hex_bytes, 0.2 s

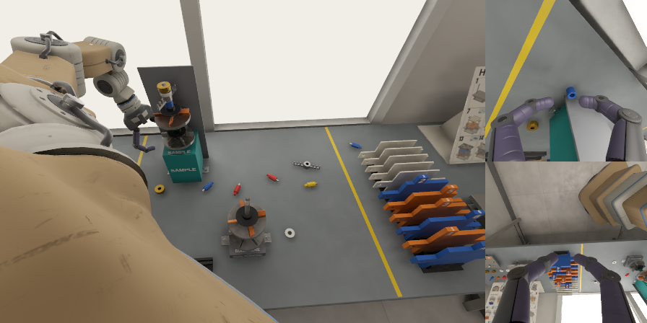R 449 297 -74, 2 97 25, -100 0 5, 24, tips 0 -21 146, 0 20 147. L -273 564 543, 33 94 -11, 71 -17 68, 36, tips 0 26 130, 0 -26 130. Base. Head 48 50. Camera 609, 0 77 64, 100 0 0

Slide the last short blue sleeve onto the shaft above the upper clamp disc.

800800800800800800CEA80080080080080080079185D8A2800800800B7C800800800800800800800800800800800
